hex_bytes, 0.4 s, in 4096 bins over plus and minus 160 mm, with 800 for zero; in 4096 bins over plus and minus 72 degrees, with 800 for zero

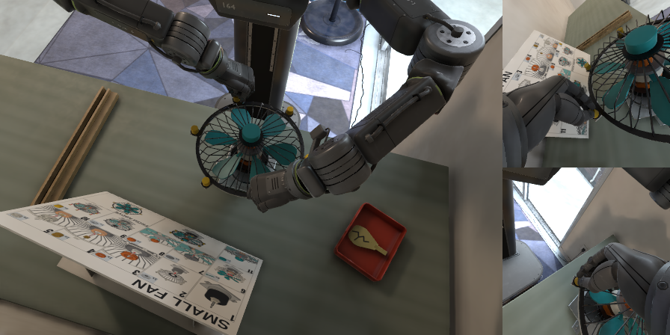R -11 575 463, -4 100 6, 100 4 8, 0, tips 12 32 104, 19 40 104, 4 47 105, -8 36 48, -19 35 44. L 51 575 210, 3 100 6, 100 -4 7, 0, tips 11 -32 104, 19 -41 104, 6 -47 106, -8 -36 48, -19 -35 43. Base. Camera 732, 3 90 42, 100 -4 0

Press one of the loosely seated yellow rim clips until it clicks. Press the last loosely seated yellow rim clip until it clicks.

7FA7ED7367C278D803B2D7E463588482A94983A80994084C8027E984E80F7E584C7FF80B7358397957FBB277E79AF87C8356D883480E6C48487FF82984580180E834800800800
